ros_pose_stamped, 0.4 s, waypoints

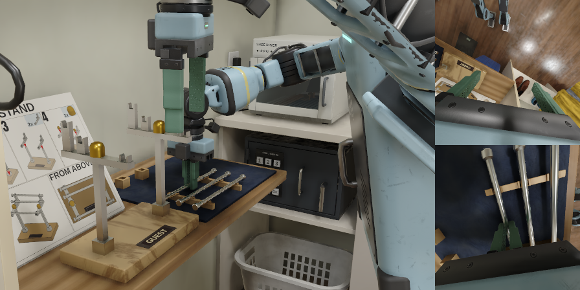R 441 -333 29, 0 0 -100, -94 34 0, 9. L 321 206 334, 0 0 -100, 0 100 0, 110. Base. Camera 181 787 462, 16 -95 -28, -98 -17 2
right_pose: {position: {x: 0.4412, y: -0.3334, z: 0.0287}, orientation: {x: 0.575, y: -0.818, z: -0.001, w: 0.003}}
right_gripper: {position: 0.0089}
left_pose: {position: {x: 0.3213, y: 0.2058, z: 0.3341}, orientation: {x: 0.001, y: -1.000, z: 0.000, w: 0.000}}
left_gripper: {position: 0.1100}
base: {forward: 0.0000, left: 0.0000, turn_left: 0.000}

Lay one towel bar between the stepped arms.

right_pose: {position: {x: 0.4445, y: -0.3318, z: 0.1732}, orientation: {x: 0.578, y: -0.816, z: 0.000, w: 0.002}}
right_gripper: {position: 0.0003}
left_pose: {position: {x: 0.3215, y: 0.2059, z: 0.3339}, orientation: {x: 0.001, y: -1.000, z: 0.000, w: 0.000}}
